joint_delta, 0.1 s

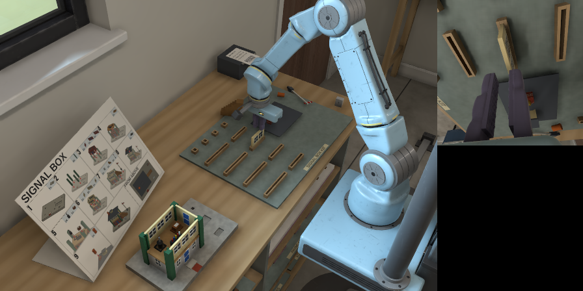R joints 16 30 11 119 -19 37 84, 490 -59 100, 0 0 -100, 100 -3 0, 13. Torso joints 543. Base. Camera -74 943 1062, 43 -60 -68, -82 -58 0

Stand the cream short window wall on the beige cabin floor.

R498505498501500493503500 B500500500
